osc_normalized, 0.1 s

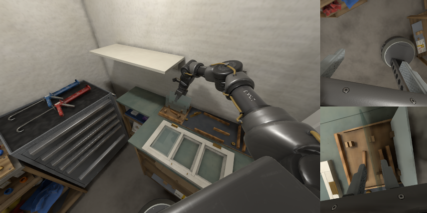R 701 -393 138, 19 15 -97, 61 -79 0, 30. L 374 511 358, 0 0 -100, 0 -100 0, 110. Base. Head -21 43. Camera 128 -29 675, 68 -26 -68, -36 -93 0

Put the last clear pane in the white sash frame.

[0.001, -0.001, -0.004, 0.000, 0.000, 0.000, 0.46, 0.000, 0.000, 0.000, 0.000, 0.000, 0.000, -1.00, 0.000, 0.000, 0.000, 0.000, 0.000]
